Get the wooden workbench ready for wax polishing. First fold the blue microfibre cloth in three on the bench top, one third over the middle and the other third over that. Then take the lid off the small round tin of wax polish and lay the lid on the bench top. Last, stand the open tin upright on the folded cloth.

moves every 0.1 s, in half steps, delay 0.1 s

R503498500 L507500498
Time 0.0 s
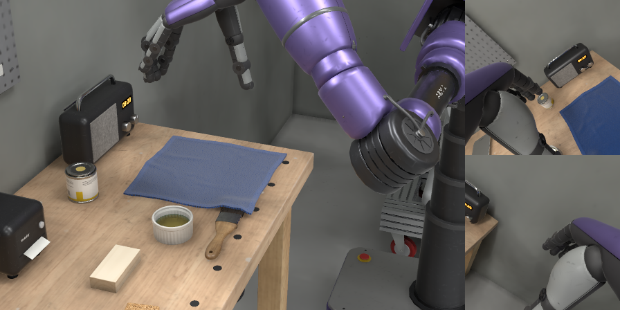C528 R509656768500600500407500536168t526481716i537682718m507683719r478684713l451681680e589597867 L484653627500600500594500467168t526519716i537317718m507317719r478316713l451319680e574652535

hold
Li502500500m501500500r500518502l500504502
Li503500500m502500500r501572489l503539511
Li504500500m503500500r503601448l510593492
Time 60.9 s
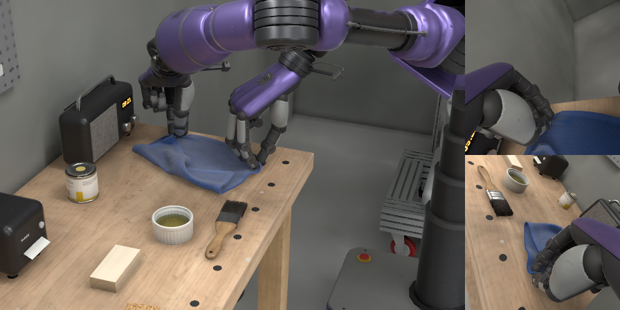C528 R517728670500600500405499468000t529576714i541599719m510594716r482575598l461574589e568653802 L464728709500600501515501401000t529419712i541404719m510411715r482425598l461427589e529606582

Rt502533485 Lt502473487m499512494
Lt502472487
L506504497
R500500500 L507500496500500503500i495521492m500512494
R499492501 L507492493501500504500
R497482500 L507480490504500507500
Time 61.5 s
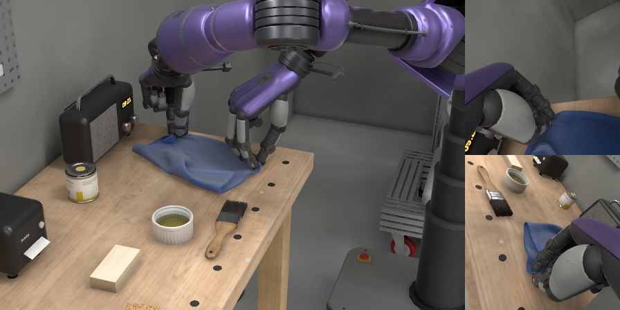C528 R517727671500600500405500468000t529576714i541599719m510593716r482575598l461574589e568653802 L464728709498600501515502401000t529419713i542405719m510411715r482425598l461427589e529606581

R496472501i496478492 L504468490506500511500t502471486i494522491m499513493
R499474501m500485493 L506470491506500508500
R501482501 L504480493503500506500
R500492500t502535484i495478491
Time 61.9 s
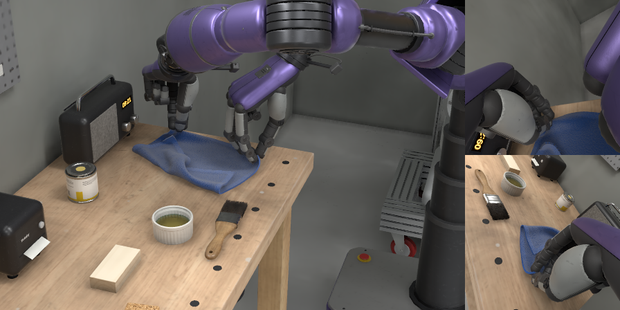C528 R516723671500600500405500468000t530575714i542598719m511593717r482575598l461574589e568650802 L465722707491599506516507401000t529419713i541404719m511411715r482425598l461427589e534605575

L501498496500500500500
Rm498485492
hold
L503498500
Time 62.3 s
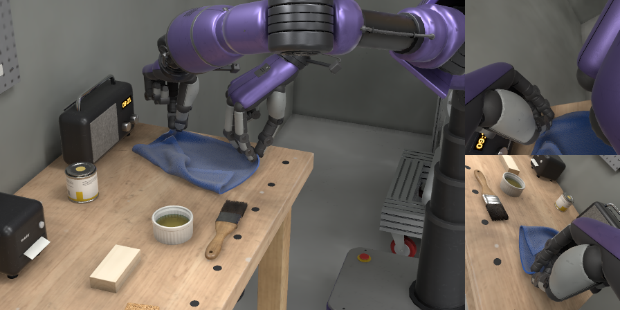C528 R515722671500600500405500468000t529576714i542599719m510593717r482575598l461574589e568650802 L464722707491599506515508401000t529419713i541404719m511411715r482425598l461427589e535606573

hold
hold
R501492496499498501500 L500492494
R498486490499498504500 L497486492501500501500
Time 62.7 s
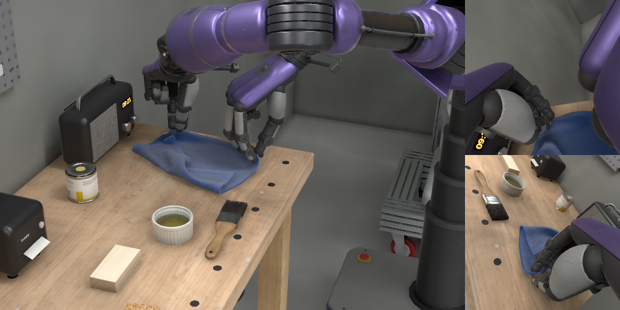C528 R515722671500600500405500467000t529576714i542599719m510592716r482575598l461574589e568650802 L464722707491599506515507401000t529419713i541404719m511411715r482425598l461427589e535605574

R494476483497496506500 L488476486503500506500
R491470475496494507500 L484472479504500507500
R485468466494492509500e500494497 L480472472506500508500
R482474461493490510500 L478476465509500511500
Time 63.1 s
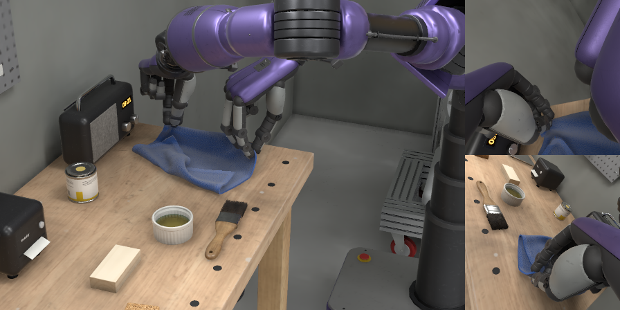C528 R513717666495600497407495464000t529576714i542599719m510592716r482575598l461574589e568648801 L461717704487599509515511402000t529419713i541404719m511411715r482425598l461427589e537607570

R480480461492490511500 L475482462509500511500
R481484465492492511500 L480488464507500510500
R487488476493494507500 L485492475504500507500
R491492486494496506500 L493494485503500506500
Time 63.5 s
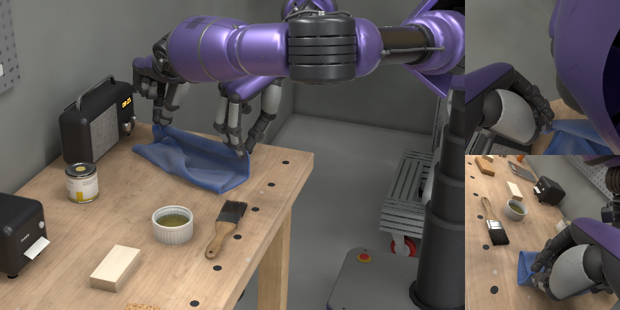C528 R508713658489599493410487457000t529576714i542599719m510592716r482575598l461574589e568647798 L455714697479596515513518403000t529419713i541404719m511412715r482425598l461427589e544614560

L498496493
L501498499
hold
hold
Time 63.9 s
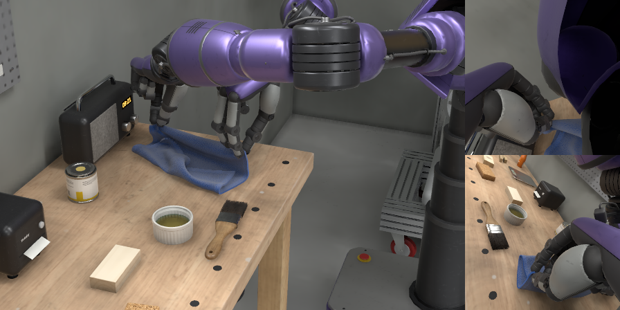C528 R507712657487599492411485457000t529576714i542599719m510592716r482575598l461574589e568648798 L454713696477596516513520403000t529419713i541404719m511412715r482425598l461427589e545616558

hold
hold
hold
R500502494497496503500 L500500494504500499500e479506519
R496506487496492507500 L497504489507500496500e480516514
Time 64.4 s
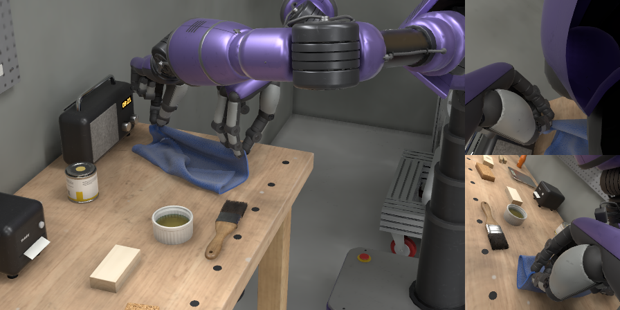C528 R506712657487599491411484456000t529576714i542599719m510592716r482575598l461574589e568648798 L454713696477596516513520403000t529419713i541404719m511412715r482425598l461427589e545616558

R490514479493488513500 L488510480514498494500e485538504
R485518472490482519500 L483514475518498493500e486554500
R485522472488480519500 L481516471518500493500e485550504
R487526473489482517500 L484520473515500493500e480538512
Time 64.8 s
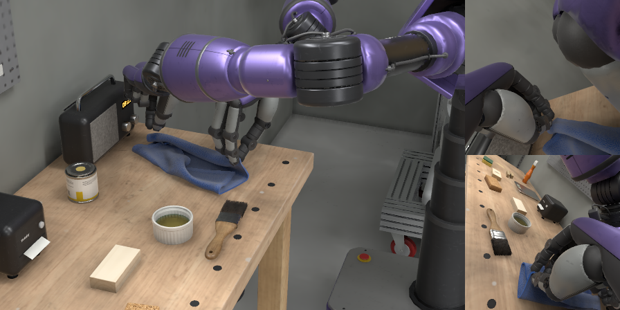C528 R503715651478596484419473448000t530576714i542599719m509592716r482575598l461574589e569651800 L450716692482595526514529405000t529419713i541404719m511412715r482425598l461427589e546622556

R488524478490488513500e507562515 L485522478510498496500e478524517
R490520482492492509500e510574510 L488518480t497509505i501505500m500498504r500504518l502505515
R494518489494494506500e509560508 L494514486m500497504
R496512493496496504500 L498508493i500503499m500496502
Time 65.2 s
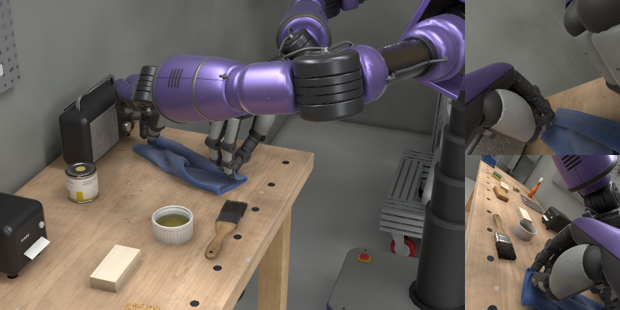C528 R499721646472594478427465442000t530576714i542599719m509592716r482575598l461574589e570662802 L447720688485593532515534407000t530422715i542405721m511412718r482429609l463431599e546628554

R499502496 Lt499488496i497512496m499507497r500500499l500499500
L503496497t502468486i495518493m499516492r500500495l501499495
Lt504459480i494522490m498520489r500500495
Li494521491r500500495l501499496
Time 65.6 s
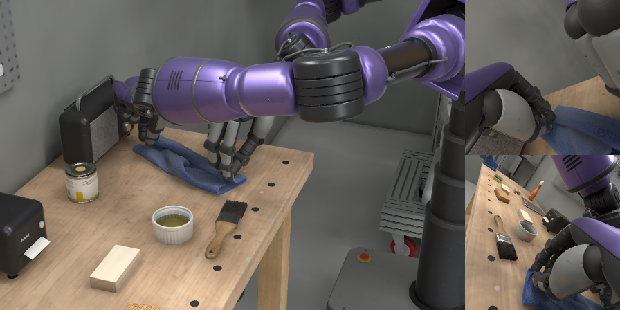C528 R499722645471593476428463442000t530576714i542599719m509592716r482575598l461574589e570666802 L447721687484593532515534407000t527424716i541410719m511412718r482429611l463431600e546629554

R503498500 L503498500500500500500r500499495l501499496
Lt505462482r500499495l501499496
Lr500499495l500499496
L503496500t505463483i495521491m502515492
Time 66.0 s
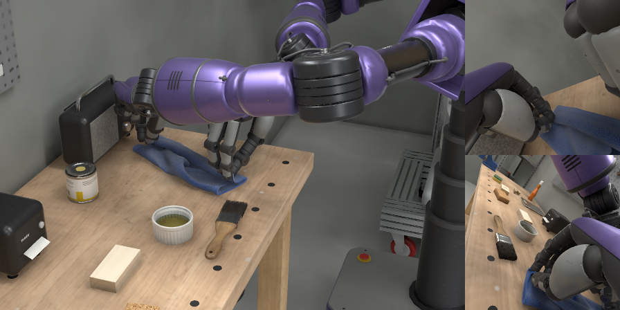C528 R499721646471593476428463442000t530576714i542599719m509592716r482575598l461574589e570666802 L447721687484593532515534407000t526423716i541409719m507415716r483429605l463430595e546629554

L506490503497496497500t503479490i498509495m502507495r500500501l501501501
L511482505491494494500t501505499i500492500m502489501r500501508l501502507
L516470510484490490500t499522502i502483500m502479502r500501507l500501506e468450539
L519462515477484486500t499523503i502484501l500501503e465434547
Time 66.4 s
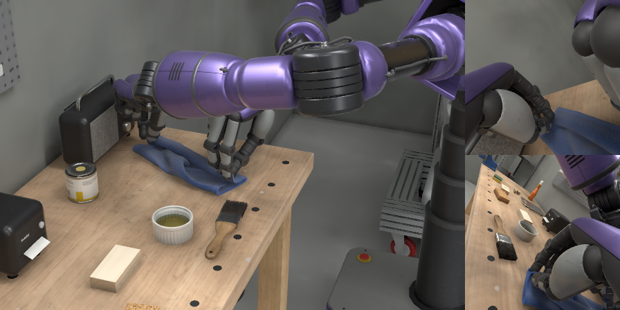C528 R499722645471593476428463442000t530576714i542599719m509592716r482575598l461574589e570666802 L448719688487595528520530407000t527424714i541404719m509408716r483430609l463431598e546626555

L519456515474482486500i500489500m502487502r500500504l500500503e463420559
L521456515473482485500e462412569
L520456517474480486500i499499500r500500504l501500503e462406577
L519460515476480488500l501500502
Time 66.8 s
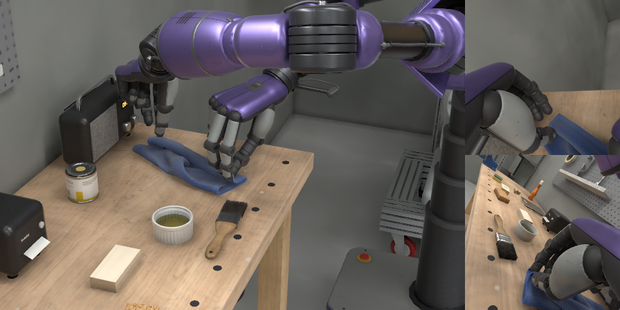C528 R499722645472593476428463442000t530576714i542599719m509592716r482575598l461574589e570666802 L452711690496599510536511407029t526446718i541390719m511390719r483430614l462431602e544610562

L516472510483474492500
L510484504491468497500l500500501
L508492500496466501500
L507492501497466503500
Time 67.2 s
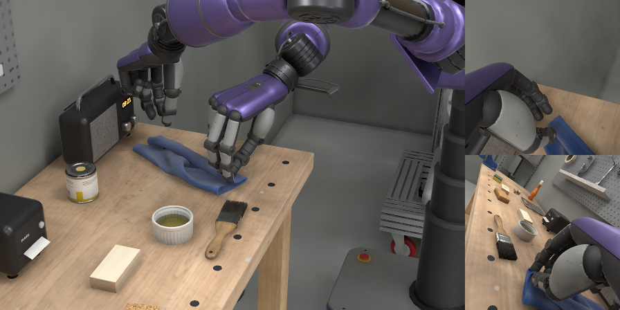C528 R499722645472593476428463442000t530576714i542599719m509592716r482575598l461574589e570666802 L455707692501600501557500418030t526446718i541390719m511390719r483430616l463431604e544590572

L509492503497468503500
L509492503496470501500e492424592
L507494501494472500500e489440592
L507496501496472499500e484454585
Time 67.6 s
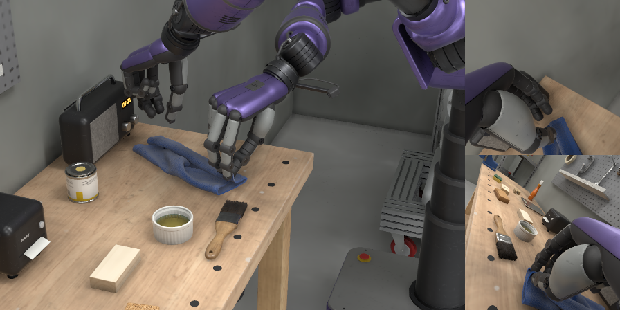C528 R499721646472593476428463442000t530576714i542599719m509592716r482575598l461574589e570666802 L456705692500600502576501435030t526446718i541390719m511390719r483430616l463431604e549568586

L509496506497472500500e478484557
L509496503496470501500e469516523
L509498503497466500500e462540502
L506498503497464500500e455550498
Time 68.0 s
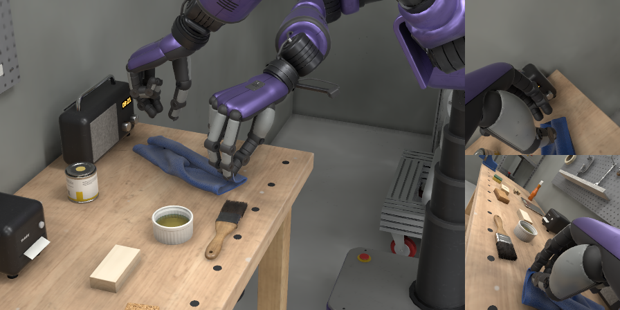C528 R499721646471593476428463442000t530576714i542599719m509592716r482575598l461574589e570666802 L456704693500600501589501455030t526446718i541390719m511390719r483430616l463431604e550562593

L507500504499466499500e451554502
L504498504499466499500e449552506
L504500501499466499500e446552515
L506502503500466497500e447552521
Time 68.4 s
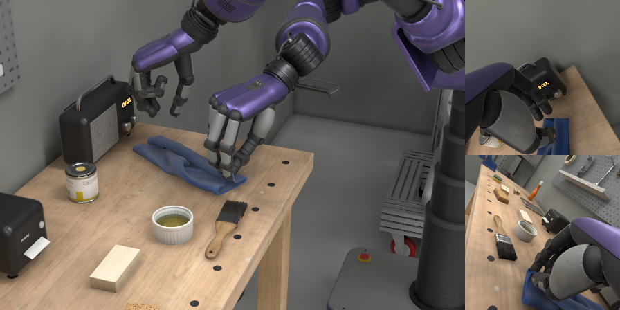C528 R499721646471593476428463442000t530576714i542599719m509592716r482575598l461574589e570666802 L456703694499600500598501483030t526446718i541390719m511390719r483430616l463431604e544571589

L504502504500466497500e447548529
L503502503500466497500e450536543
L501500504500466497500e450534549
L501502504497466497500
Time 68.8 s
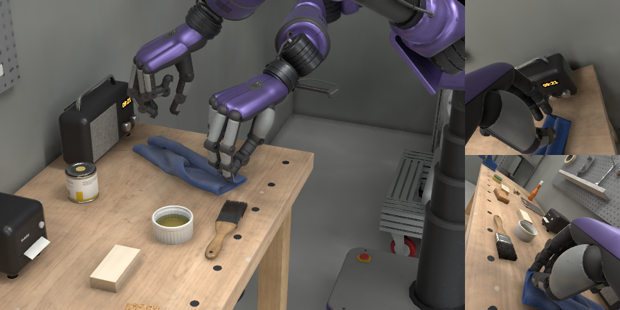C528 R499721645471593476428463442000t530576714i542599719m509592716r482575598l461574589e570666802 L456703695499600501599501511030t526446718i541390719m511390719r483430616l463431604e537579591

L499502504497466497500e456510571
L499502504500466497500e453530557
L497502503499466499500e453534557
L496506501499466499500
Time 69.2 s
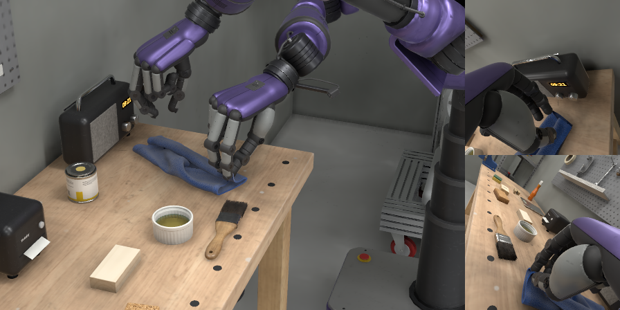C528 R499721646471593476428463442000t530576714i542599719m509592716r482575598l461574589e570666802 L455703696499600501592501538030t526446718i541390719m511390719r483430616l463431604e531581599

L499504504499466496500
L499500504497466497500e464516571
L497500503499466499500e457542562
L497504503499466499500
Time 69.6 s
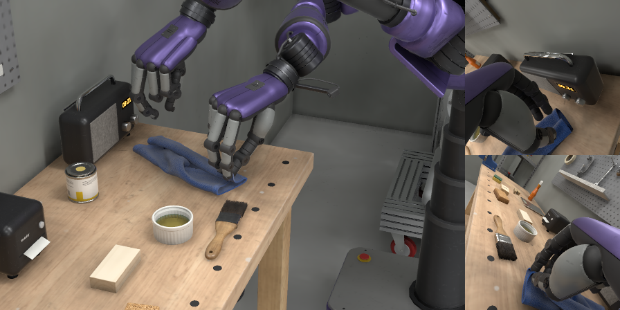C528 R499721646471593476428463442000t530576714i542599719m509592716r482575598l461574589e570666802 L453703696499600500579501562030t526446718i541390719m511390719r483430616l463431604e526583610

L497506503500468497500e467530560
L500500506499478499500
L501498501499488499500
hold
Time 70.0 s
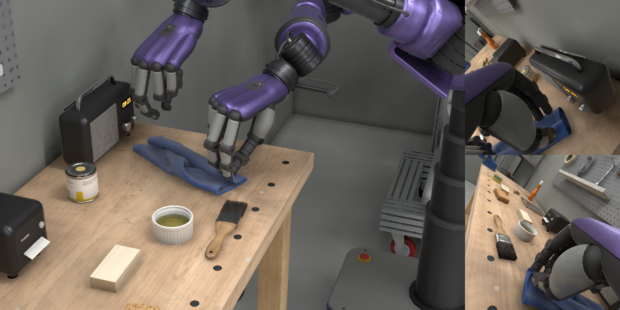C528 R499721646471593476428463442000t530576714i542599719m509592716r482575598l461574589e570666802 L452704697500600500564500577030t526446718i541390719m511390719r483430616l463431604e521586618

L503500497500498500500
hold
hold
L506500500497504503500e485520519
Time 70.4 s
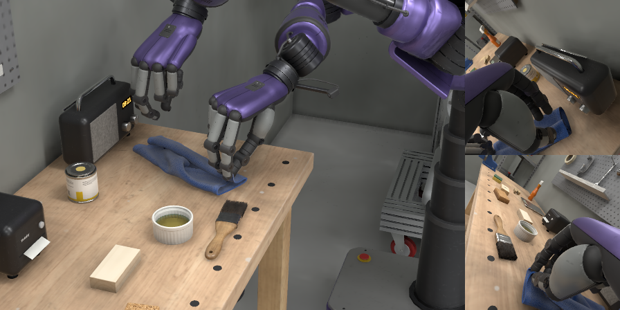C528 R499721646471593476428463442000t530576714i542599719m509592716r482575598l461574589e570666802 L452704697500600500562500578030t526446718i541390719m511390719r483430616l463431604e521587619

L507506501494508506500e483524520
L510514504489514511500e479530524
L516520507485518516500e475540526
L518522507483520520500e474544527
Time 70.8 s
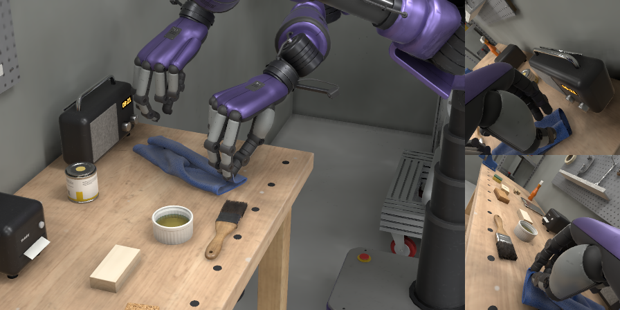C528 R499721646471593476428463442000t530576714i542599719m509592716r482575598l461574589e570666802 L453706697493600494568509573030t526446718i541390719m511390719r483430616l463431604e520589619

L520526508483522520500e472552526
L518526507483524520500e471562522
L517526505482522519500e471564522
L516528504486518517500e473560522
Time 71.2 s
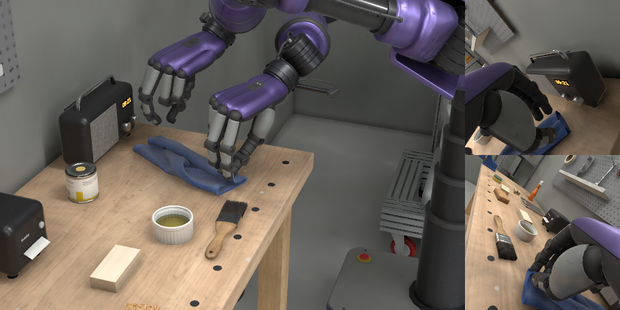C528 R499721646471593476428463442000t530576714i542599719m509592716r482575598l461574589e570666802 L455712698475596483577530557030t526446718i541390719m511390719r483430616l463431604e516597622

L514530503490514513500e478556520
L508534500494508506500e482550516
L503536497e485544513
L500532494e489530511
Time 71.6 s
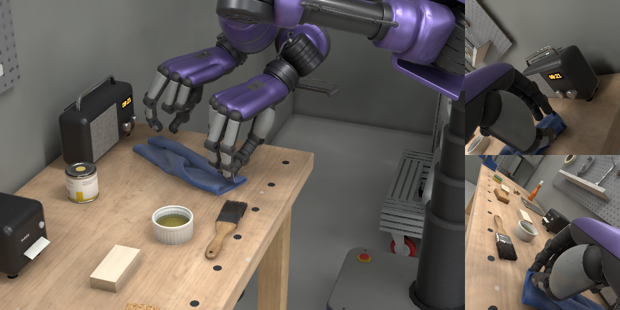C528 R499722646471593476428463442000t530576714i542599719m509592716r482575598l461574589e570666802 L457718698466592479579540547030t526446718i541390719m511390719r483430616l463431604e512606624

L501524493e493516507
L504512496503502500500e496512507
hold
L501496499501500499500
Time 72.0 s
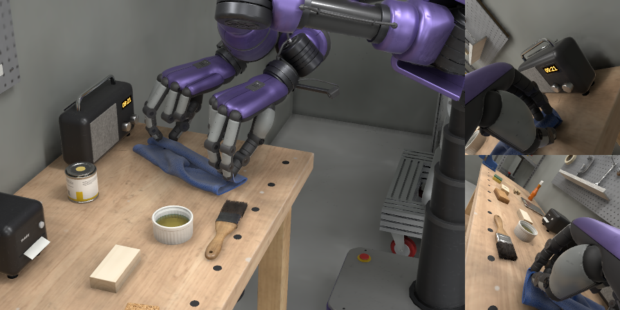C528 R499721645471593476428463442000t530576714i542599719m509592716r482575598l461574589e570666802 L456723698466592480579539547030t526446718i541390719m511390719r483430616l463431604e511609624

L503498500
hold
hold
L503504497501502496500
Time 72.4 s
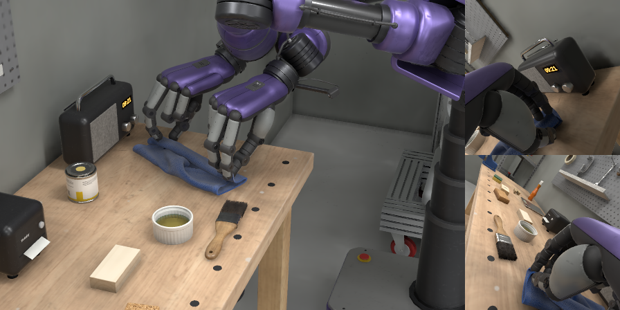C528 R499721646471593476428463442000t530576714i542599719m509592716r482575598l461574589e570666802 L456723698467592481579538548030t526446718i541390719m511390719r483430616l463431604e512609623

L504508496504506493500
L503510494
L504508496501502499500
L500504497t501491498i500504499m499504499r500500498l501500498
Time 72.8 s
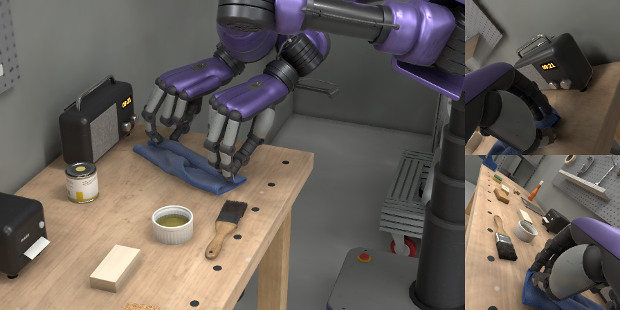C528 R499721645471593476428463442000t530576714i542599719m509592716r482575598l461574589e570666802 L457725697470594483582535546029t526445717i541390719m511390719r483430616l463431604e512609620

L499504496t502481495i499510498m499509497r500500495l501499496
L498502493t503468489i498516495m499515494r500500495l501499496
L500498494t504464486i497518494m499518492r500500495l501499496
R503498500 L500494497i498514495m499515494r500500495l501499496
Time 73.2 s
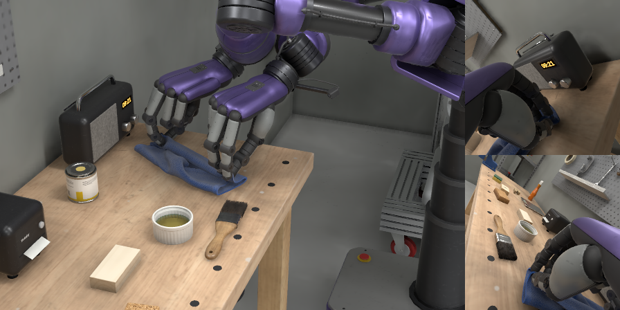C528 R499722646471593476428463442000t530576714i542599719m509592716r482575598l461574589e570666802 L456726696470594483582535546000t528426712i540400717m510400716r483430611l463430600e512610619

L500494497t503474489i498515495r499499495l500499496
L500494497t503473488i497517494m500514494r499499495l500499496
L501492499t503472488i497518494m500514494r500499495l500499496
Lt503471488m500515494r500499495l500499496
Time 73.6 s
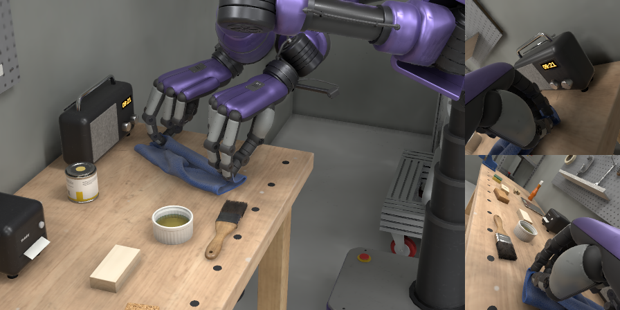C528 R499722646471593476428463442000t530576714i542599719m509592716r482575598l461574589e570666802 L456725696470594483582535546000t529425713i541400718m510402716r483429604l463429594e513609618

L503494500i497519493m499516493r500499496l500499496
L501496501t502469487i496520493r499498497l500499497
L501496501m499517492r499498498l500499498
Lm499517492r499497499
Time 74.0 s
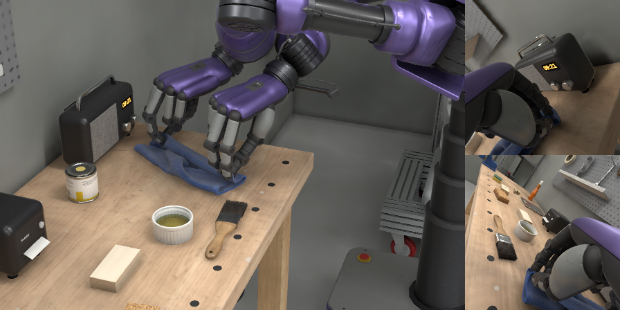C528 R499722646471593476428463442000t530576714i542599719m509592716r482575598l461574589e570666802 L455725696470594483582535546000t529425714i541400718m511402717r483428599l462427590e513609618

Lt503468486i497521492m499518492r499497499
hold
Lr500499499
Lt502467485i496522492m498518491
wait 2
Lt502466485m498518491
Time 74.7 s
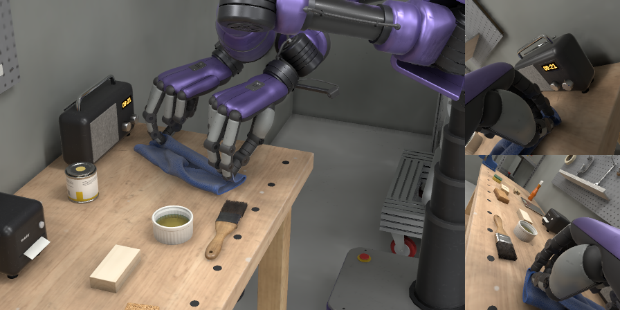C528 R499721646471593476428463442000t530576714i542599719m509592716r482575598l461574589e570666802 L456724696470594483582535546000t529426714i542401719m511403718r482425598l461427589e513609618

hold
L500492497501498499500
L497486494503498497500t502465485m499518491
L490476490503496494500e504482501
L484470485506492491500i495522492m498519491e510462504
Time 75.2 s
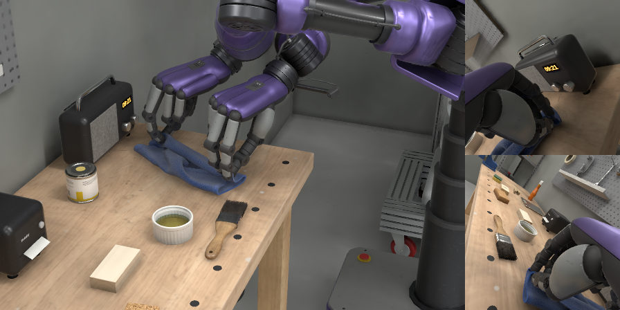C528 R499721646471593476428463442000t530576714i542599719m509592716r482575598l461574589e570666802 L455723695471594484582533547000t529425714i542401719m511403718r482425598l461427589e513608617

L476468479508488489500t502465484
L471474472508482486500i494523491m499520490
L468488467508480486500
L466496469511482489500
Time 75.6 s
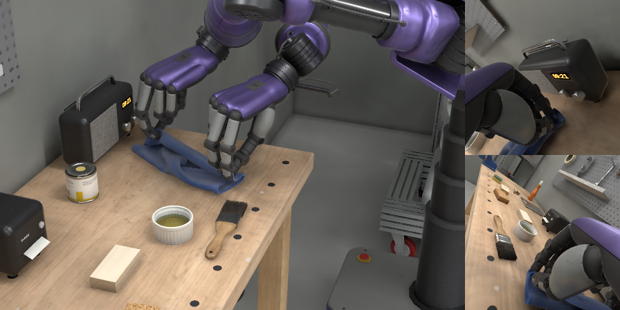C528 R499721646471593476428463442000t530576714i542599719m509592716r482575598l461574589e570666802 L450718691481597486579523556000t529426715i542401719m510405718r482425598l461427589e516601613

L470502471510488490500t503464484
L476508474508492491500
L484508482507494496500
L491506489i496523491
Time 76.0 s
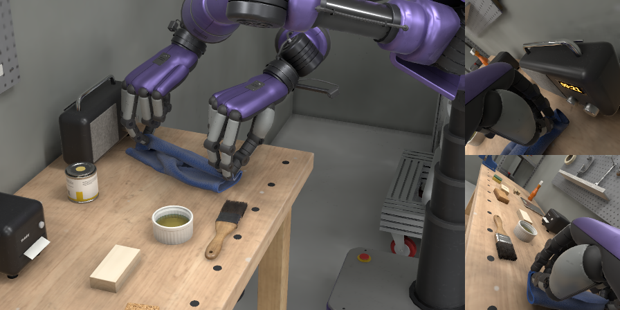C528 R499721646471593476428463442000t530576714i542599719m509592716r482575598l461574589e570666802 L444719685493599492575511566000t529426715i541401720m512405718r482425598l461427589e518604607

L499500496500500503500
L501498499500500503500t502463483i495523491
Lt502463483
hold
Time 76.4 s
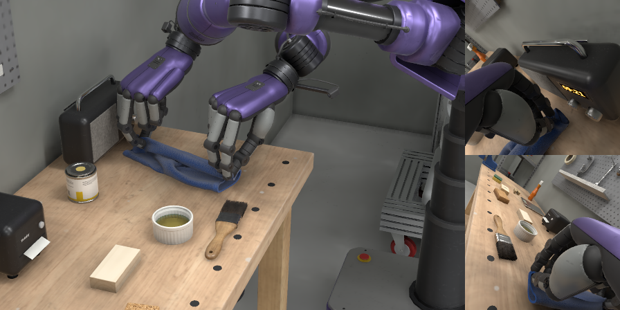C528 R499721646471593476428463442000t530576714i542599719m509592716r482575598l461574589e570666802 L442720684493600494574509567000t530426715i543402720m512405718r482425598l461427589e518604605

L504498501
L507496504
L511496508499502501500
L519496518496504504500
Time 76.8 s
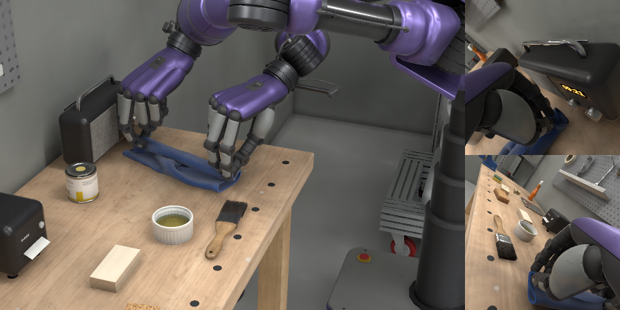C528 R499721646471593476428463442000t530576714i542599719m509592716r482575598l461574589e570666802 L443720684493600494574509567000t529426715i542402720m512405718r482425598l461427589e518604605

L524496524494506506500
L527498526494508506500
L530502526496510504500e485512536
L527508524497510503500e485516533
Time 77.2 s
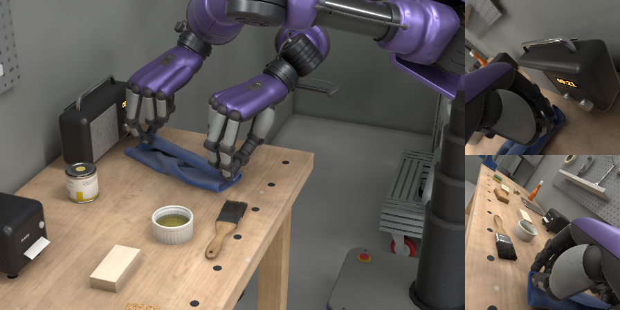C528 R499721646471593476428463442000t530576714i542599719m509592716r482575598l461574589e570666802 L447720689488599491576515563000t530426715i542401720m512405718r482425598l461427589e517603609

L523512519497508500500e485516533
L517508514497506500500
L511504508
L509500503
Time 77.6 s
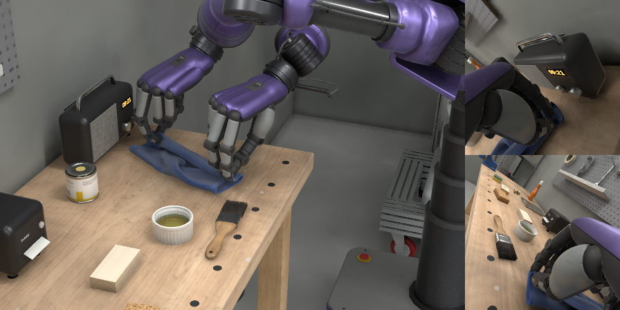C528 R499721646471593476428463442000t530576714i542599719m509592716r482575598l461574589e570666802 L452722693485598489580518557000t530426715i542401720m512405718r482425598l461427589e516603613

hold
hold
hold
Lt501468486i495520492m498516492r500500501l501501501
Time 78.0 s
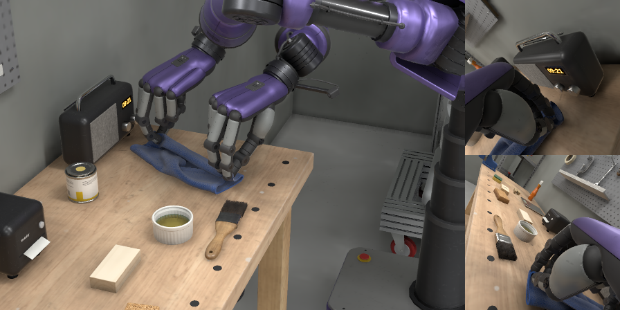C528 R499721646471593476428463442000t530576714i542599719m509592716r482575598l461574589e570666802 L452722694486598489580518557000t530426715i542401720m512405718r482425598l461427589e516603613

Lt499488494i497508496m498504496r500504505l501501503
Lt497512501i499494499m499490500r500501509l501502508
Lt497520503i500489500m500486501r500502510l501503508
Lt497522503i500488500m501486502r500501506
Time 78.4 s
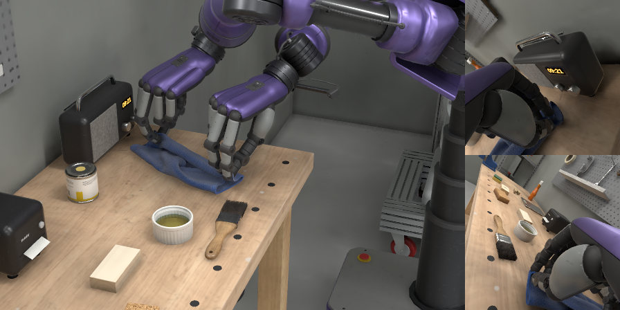C528 R499721646471593476428463442000t530576714i542599719m509592716r482575598l461574589e570666802 L452722694486598490580518557007t528431715i541398718m510399718r483427606l462429595e516603613

Lt499512502i500494501m500493501r500500503l500501503
Lt500503500m500499500r500500504l501500503
Lt501499500l501500503
L503494500i500501500r500500503l501500503
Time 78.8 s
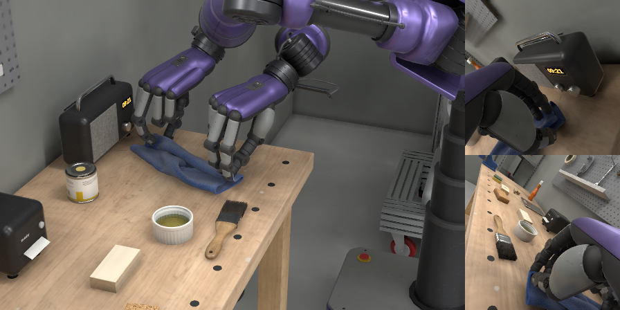C528 R499721646471593476428463442000t530576714i542599719m509592716r482575598l461574589e570666802 L452722694486598490580518557032t526448718i541389720m511389719r483428612l462431600e516603613

L503488500501500499500t500499500r500501503l500500503
L501476499503500497500l501501502
L500462497504498496500
L501452499506496494500
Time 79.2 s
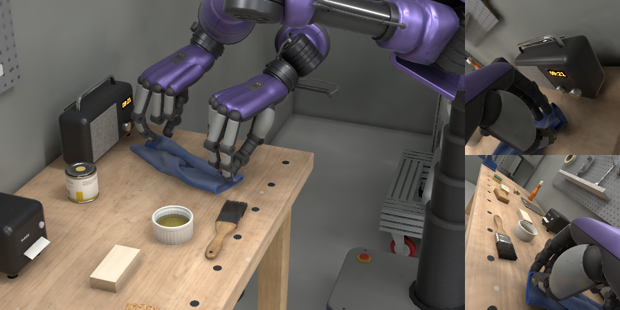C528 R499721646471593476428463442000t530576714i542599719m509592716r482575598l461574589e570666802 L452719694487599491580516558030t526447718i541390720m511390719r483429615l463431604e516602612

L500450500504496493500
L500460497504498493500
L501472499504498496500
L501484499
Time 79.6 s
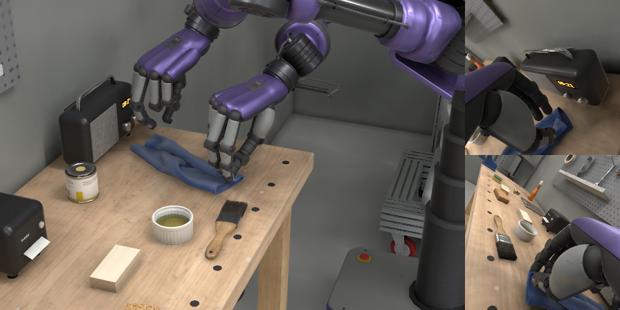C528 R499721646471593476428463442000t530576714i542599719m509592716r482575598l461574589e570666802 L452710694492600494579509560030t526446718i541390720m511390719r483429616l463432604e519598608

hold
hold
hold
hold
